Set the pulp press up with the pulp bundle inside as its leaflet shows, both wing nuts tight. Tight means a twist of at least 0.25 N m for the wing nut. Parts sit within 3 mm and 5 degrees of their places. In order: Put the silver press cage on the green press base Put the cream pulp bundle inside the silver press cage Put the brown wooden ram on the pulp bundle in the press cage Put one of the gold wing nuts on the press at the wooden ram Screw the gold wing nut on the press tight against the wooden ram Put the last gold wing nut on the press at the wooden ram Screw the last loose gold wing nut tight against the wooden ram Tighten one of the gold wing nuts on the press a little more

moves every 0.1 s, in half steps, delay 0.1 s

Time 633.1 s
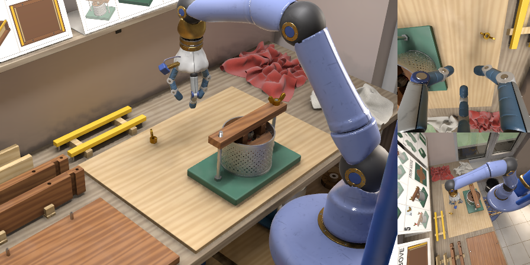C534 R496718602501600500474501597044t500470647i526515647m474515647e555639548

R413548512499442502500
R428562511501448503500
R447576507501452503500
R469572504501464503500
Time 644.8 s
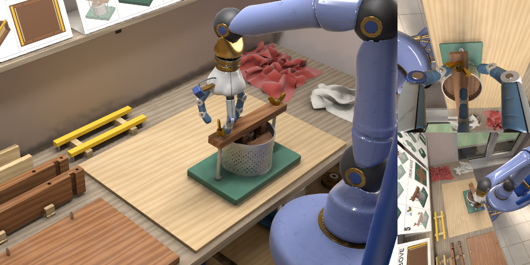C534 R517708559499600501473499596058t500465646i533519647m467519647e586622521

R456502547500462500500
R493502559499462502500t500501499
R528500543499462502500t500503499
R553500515500462500500t500504499
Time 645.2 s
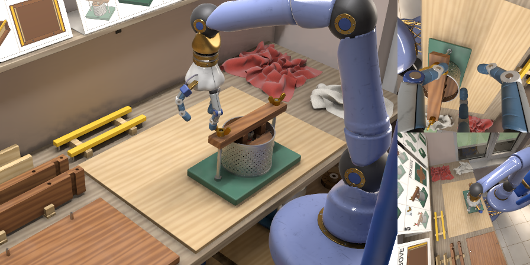C534 R507708567500600500446500584062t500458648i533519647m467519647e576624529

R553500475500462500500
R535500439500462500500
R496500427500460500500
R458500432500460500500
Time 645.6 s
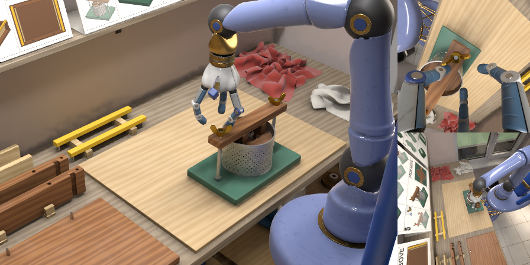C534 R517708563499600500424500565058t500465646i533519647m467519647e584622523

R436502463498462499500t500497500
R429502498498462499500
R450500533500462500500
R482500554499462502500t500503500
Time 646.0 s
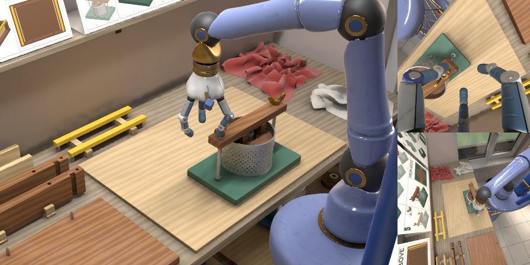C534 R505708555500600500408500539062t500459647i533519647m467519647e578624526

R521500547499462502500t500504500
R555500525499462502500t500503500
R564500485501462503500t500501500
R553500448500462500500t500499500
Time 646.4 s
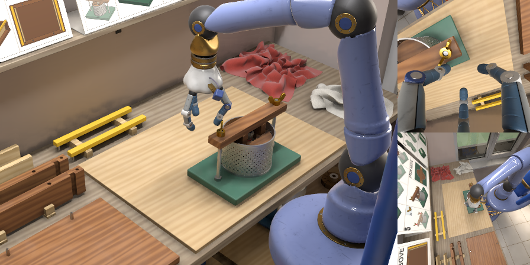C534 R508709563500600499401500511058t500464646i533519647m467519647e578624528

R521500428501462498500
R485500423501462498500t500497501
R455500446498462499500
R437500482498462499500
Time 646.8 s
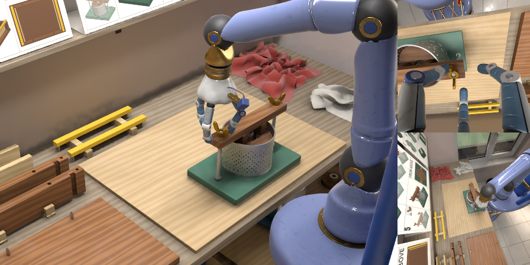C534 R513709550500600500402500481060t500462647i533519647m467519647e585622520

R449502521498462499500
R475502546499460502500
R515500550499460502500t500503499
R552500539499462502500
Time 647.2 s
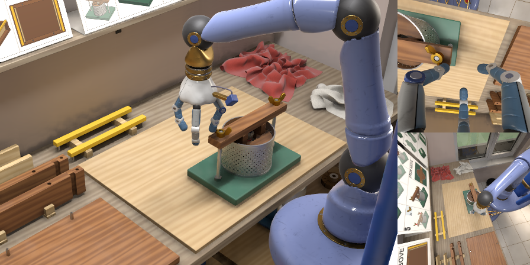C534 R503709552500600499412500453059t500462647i533519647m467519647e577624526

R570500504499462502500
R571500466500462500500
R540500442501462498500t500497500
R507498432501462498500
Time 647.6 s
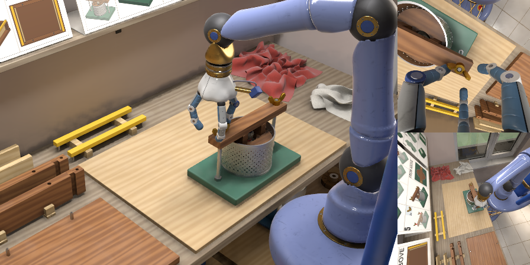C534 R516709553500600499429499429058t500464646i533519647m467519647e586622520

R495488453500474500500
R501474485498490499500
R504474522498486499500t500503500
R504484554498472499500t500503500
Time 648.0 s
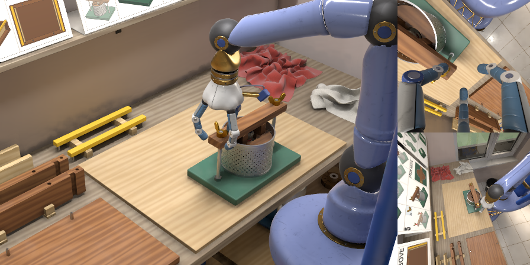C534 R517706544500600500444500417061t500460646i533519647m467519647e590621516

R506494568500464500500t500501500
R506500568500462500500
R504502545500474500500
R502500519
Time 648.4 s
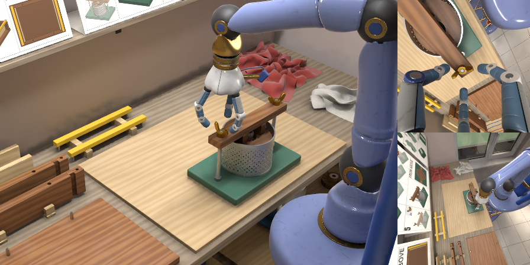C534 R518704557500600499467499406060t500462646i533519647m467519647e588622520

hold
hold
R502512501t500501500i499499500m502499500
R502522501t500507500i494496500m507496500
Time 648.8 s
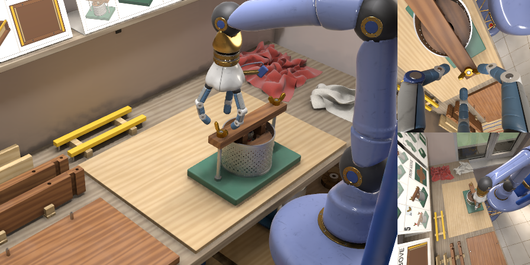C534 R519704559500600499471499404060t500462646i533519647m467519647e587622520

R499524502t500512500i490494500m511494500
R500522500500504500500t500508500i493496500m503498500
R503514499500524500500t500506498i492495497m509495497
R505504498502546501500t500501500i498499500m503499500
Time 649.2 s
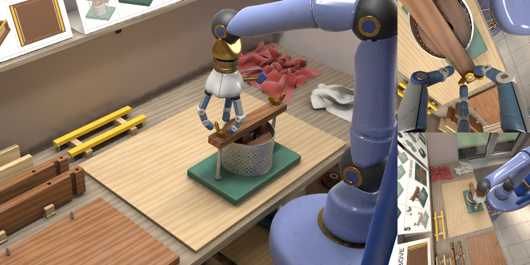C534 R519709559501600499469499405041t500472646i525514647m475514647e586622521

R506498496502556501500t500503500i496498499m504498499
R506498496500558500500t500509497i489494496m511493495
R504500497498558499500t500515494i481489491m519488490
R504500496500558500500t500510496i487493494m516490492
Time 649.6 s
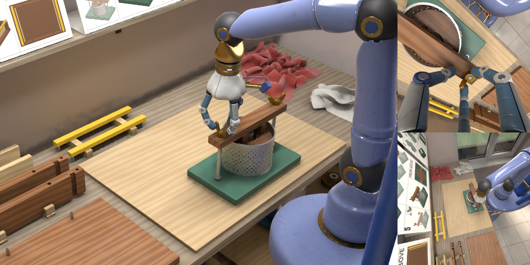C534 R520710559500600500435500424031t500477645i519511645m479513646e587622520

R506500496501558498500t500493503i506504503m496502502
R507500499501556498500t500489505i507506504m494504503
R504500497500556500500t500491504i509507504m493504503
R503498495500558500500i504503502m495501502
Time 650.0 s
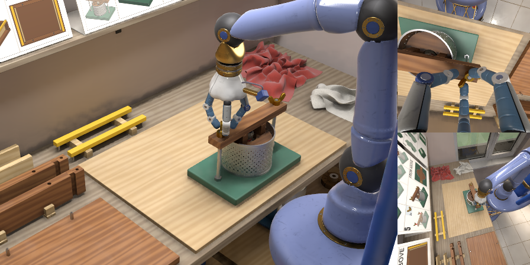C534 R520710558500600499409500458029t500478645i519510646m480513646e588622520

R501500494500558500500i502503501
R499500493500558500500m501499500
R499500493500558500500i500504500m502499499
R498500495500556500500
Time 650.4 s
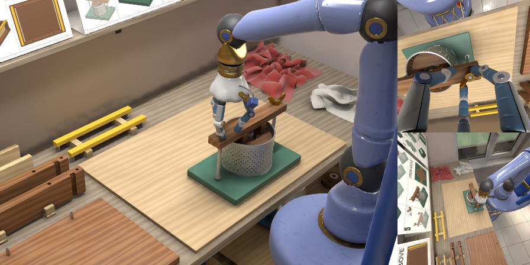C534 R521710556500600499400500501036t500475646i523511647m476514648e589622519

R496500494500556500500i500505500m502499499
R496500496500558500500m502498499
R496500496500558500500i499506501m503498499
R493500496500558500500
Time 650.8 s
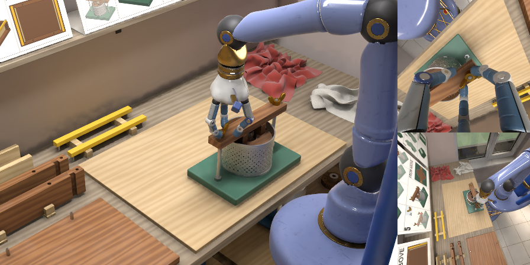C534 R521710555499600499410500543035t500475646i523510646m477514647e589622518

R493500496501558498500i499507501
R494500499501558498500i499508501m503498499
R494500499502558501500i499509501m504497499
R493500501502556501500
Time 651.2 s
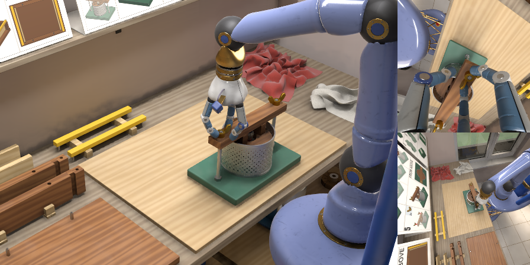C534 R520710553500600500437500577035t500475646i523509646m477514647e589622518

R493500501500544500500i499511501m504496498
R494500504500528500500m505494498
R496500504500522500500
R496500504500522500500i499513501m506493497
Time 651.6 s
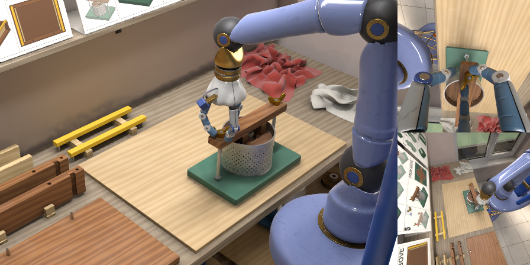C534 R519710553500600500464500593035t500475646i523507646m476516647e588622518

R499500502500494500500i499514501m506492497
Ri500515502m506491497
Ri499516501m507491497
Ri499516501
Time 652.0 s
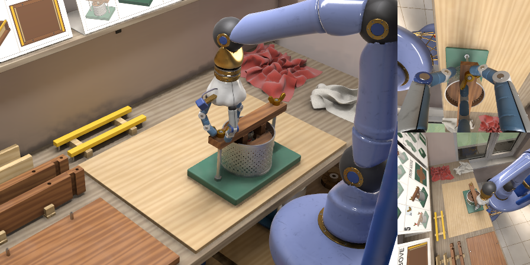C534 R519710553500600500465500594035t500475646i523509646m477515647e589622518

Ri498517501m507491497
R500500504500494500500t500495500i503520501m503493497
R500500504500480500500t500494500i505522500m501494497
R502492505500474500500t500495500i505522500m500494497
R500474504500484500500i506520501
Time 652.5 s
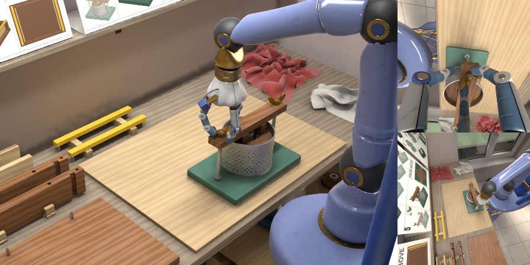C534 R520710553500600500458500591039t500471646i523513646m477514646e589622518

R506460514500490500500i505517500m500496498
R527458536499484502500i502515500m500497499
R550470556499472502500i498503499m499502501
R563486567500462500500i497490500m498505502
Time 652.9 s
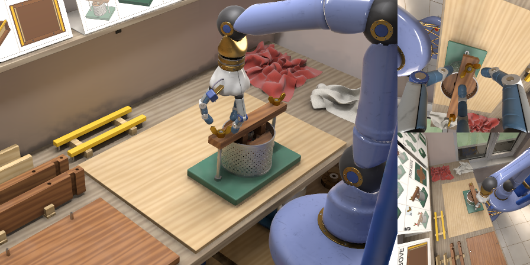C534 R522704556499600500446500584051t500469646i529531647m476510644e591621516

R569496572501454498500i496487500m498505502
R570500575501448498500i498488500
R570500575500446500500
R570500575501446498500i500496500
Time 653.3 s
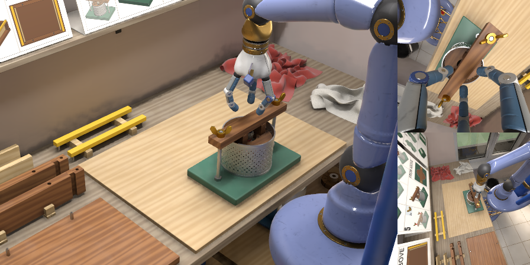C534 R537702572499600500421499562047t500469646i527519647m474515647e594621516

R571500573501450498500
R569502572501454498500
R559504565501462498500
R542510546501476498500
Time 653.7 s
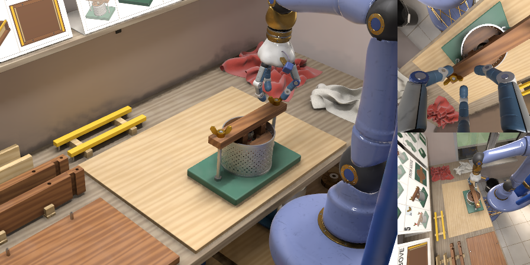C534 R552702588499600499404500528046t500469646i527516647m474515647e593621520

R523512525503488499500
R509508509
hold
hold
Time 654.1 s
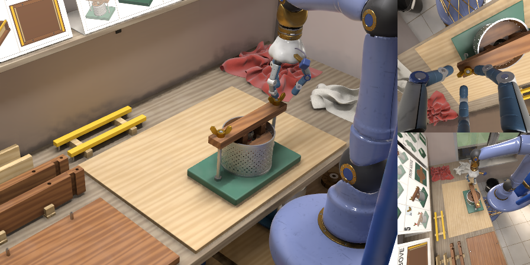C534 R558704594500600500401500517046t500469646i527516647m474515647e592622523

R500500500
hold
R500504500t500504500i496497500m504498500
R500514500t500505500i495497500m504497500
R502522501t500505500m504498500
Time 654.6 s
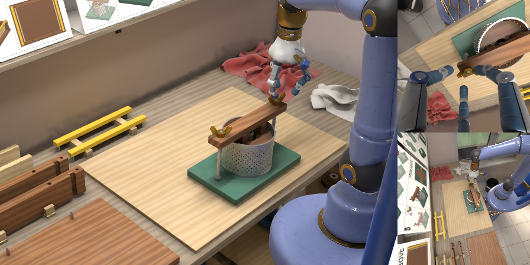C534 R558704594500600500401500517044t500470646i526515647m474515647e592622523

R502526501t500503499i495497498m505497498
R500520500500510500500t500501500i499499500m501499500
R499510497500532500500
R498502495500550500500
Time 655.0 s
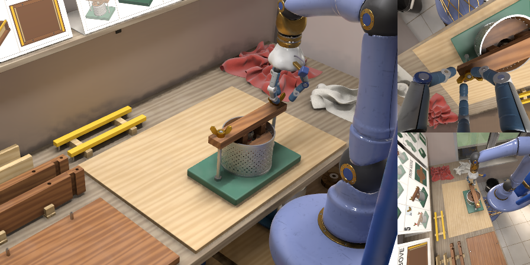C534 R559709595500600500402500520032t500475646i521512646m479512646e591622524

R496500494500556500500
R496500494500558500500
R496500494500558500500
R496498496500556500500i500501500
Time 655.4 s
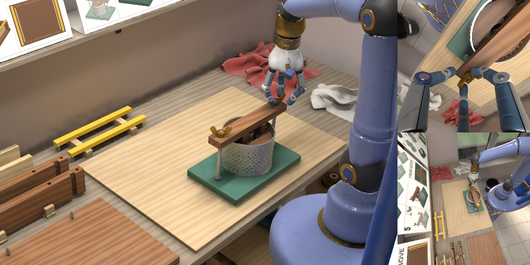C534 R558710593500600500418500557034t500475646i522511647m478512647e592622523

R495500497500556500500i499503500
R496500498500558500500i499505500
R496500498500558500500i500506500m502496499
R494500499500558500500m502495499
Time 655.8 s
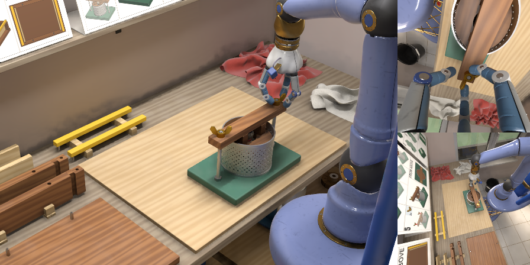C534 R557710592500600500449500586036t500475646i523507646m477516647e592622523

R494500499500560500500i499507501m502494499
R496500500500554500500i499509501m502493498
R497500501500538500500i499510501m503492498
R497500501500526500500i499511501m503491498
